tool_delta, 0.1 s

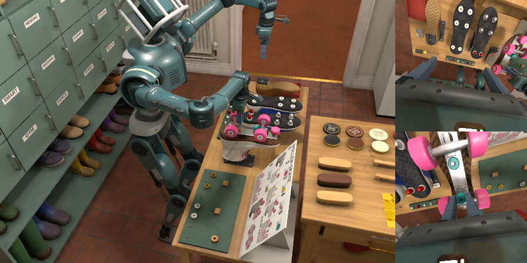R 119 1009 1209, 0 100 0, -28 0 -96, 22. L 253 822 1474, 0 100 0, -27 0 -96, 110. Base. Camera 1257, -4 66 75, 100 7 0

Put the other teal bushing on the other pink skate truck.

R500501505500500500479 L500500500
